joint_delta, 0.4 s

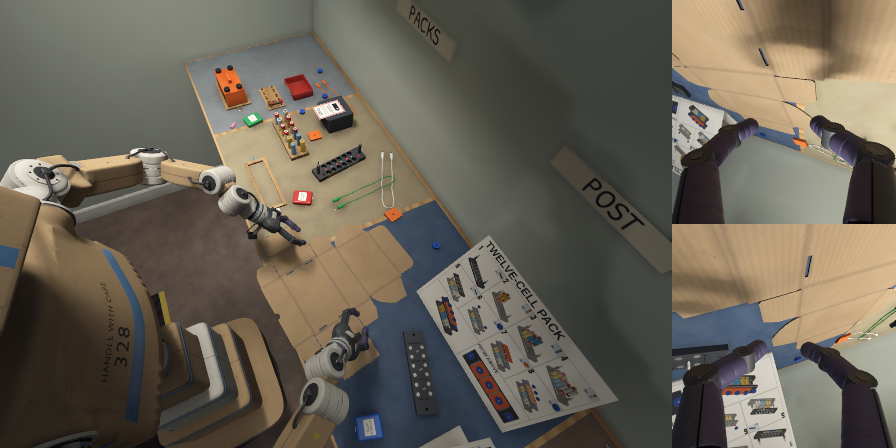R joints 45 29 -52 82 -38 -35 7, 566 -155 936, 61 35 -71, -9 92 37, 32, tips 0 -25 146, 0 24 147. L joints 40 36 -52 97 -39 -38 14, 517 167 939, 61 -35 -71, 10 92 -38, 50, tips 0 33 146, 0 -33 147. Torso joints 602. Base. Camera 382 -319 1869, 24 44 -86, 90 -43 3

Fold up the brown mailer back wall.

R514455475362559573423501t500500500i500500500 L497464475397580547415501t500500501i500500500 B500500500
